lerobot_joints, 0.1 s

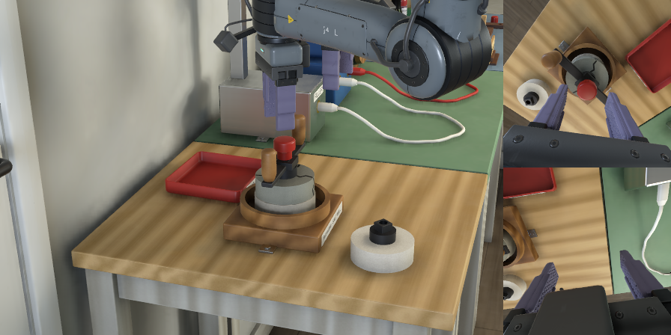R joints 44 62 -84 115 -65 -33 135, 295 -290 189, 0 0 -100, 0 -100 0, 94. L joints -1 -7 -32 96 -40 -101 -74, 326 -36 196, 0 0 -100, 57 -82 0, 56. Torso joints 672. Base. Camera -61 1144 647, 32 -86 -40, -94 -34 -3
{"right_j1.pos": 43.6, "right_j2.pos": 61.7, "right_j3.pos": -83.7, "right_j4.pos": 115.4, "right_j5.pos": -64.8, "right_j6.pos": -33.4, "right_j7.pos": 134.8, "right_grip.pos": 100, "left_j1.pos": -1.2, "left_j2.pos": -7.2, "left_j3.pos": -32.1, "left_j4.pos": 95.6, "left_j5.pos": -39.5, "left_j6.pos": -100.7, "left_j7.pos": -74.4, "left_grip.pos": 60, "t1.pos": 671.7, "forward.pos": 0.0, "left.pos": 0.0, "turn_left.pos": 0.0}

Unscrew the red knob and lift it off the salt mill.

{"right_j1.pos": 43.6, "right_j2.pos": 61.7, "right_j3.pos": -83.7, "right_j4.pos": 115.5, "right_j5.pos": -64.8, "right_j6.pos": -33.4, "right_j7.pos": 134.8, "right_grip.pos": 100, "left_j1.pos": -0.8, "left_j2.pos": -6.3, "left_j3.pos": -33.3, "left_j4.pos": 94.3, "left_j5.pos": -39.3, "left_j6.pos": -99.1, "left_j7.pos": -73.2, "left_grip.pos": 60, "t1.pos": 671.6, "forward.pos": 0.1, "left.pos": 0.0, "turn_left.pos": 0.0}
